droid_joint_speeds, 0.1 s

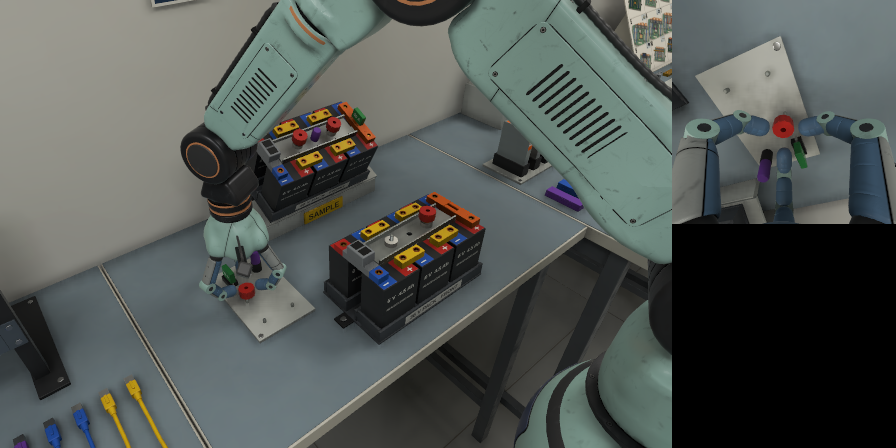R joints -21 39 94 -4 41 -11, 493 191 33, 0 0 -100, 82 57 0, 36, tips 0 -26 133, 22 13 133, -22 13 133. Torso joints 289. Base. Camera -11 444 584, 59 -52 -62, -67 -74 -1

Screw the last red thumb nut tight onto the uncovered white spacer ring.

[-0.01, 0.11, -0.02, -0.01, -0.09, 0.02, 0.82, 0.000, 0.000, 0.000, 0.000, 0.000, 0.000, 0.000, 0.000, 0.000, 0.000, 0.000, 0.000, 0.00]
